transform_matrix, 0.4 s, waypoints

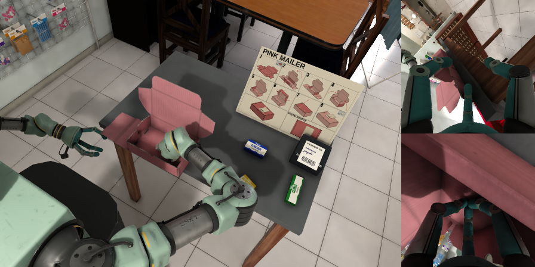R 533 -45 817, 28 38 -88, -96 9 -26, 4, tips 0 -11 146, 7 4 144, -9 6 147. L 425 225 754, 32 -89 -32, 10 37 -92, 69, tips 0 43 146, 37 -21 147, -37 -21 146. Base. Camera 30 -412 1753, 55 26 -80, 51 -86 7
right matrix: 0.023 -0.960 0.277 0.533 -0.919 0.089 0.385 -0.045 -0.394 -0.264 -0.880 0.817; gripper: 0.004; thumb: 0.000 -0.011 0.146; index: 0.007 0.004 0.144; middle: -0.009 0.006 0.147
left matrix: -0.942 0.105 0.318 0.425 -0.261 0.367 -0.893 0.225 -0.210 -0.924 -0.319 0.754; gripper: 0.069; thumb: 0.000 0.043 0.146; index: 0.037 -0.021 0.147; middle: -0.037 -0.021 0.146
base: 0.000 0.000 0.000

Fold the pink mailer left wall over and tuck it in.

right matrix: 0.015 -0.963 0.270 0.531 -0.920 0.092 0.380 -0.046 -0.391 -0.254 -0.885 0.802; gripper: 0.032; thumb: 0.000 -0.011 0.147; index: 0.045 0.023 0.154
left matrix: -0.957 0.117 0.265 0.434 -0.186 0.454 -0.871 0.217 -0.223 -0.883 -0.413 0.809; gripper: 0.070; thumb: 0.000 0.042 0.146; index: 0.038 -0.021 0.147; middle: -0.037 -0.022 0.146
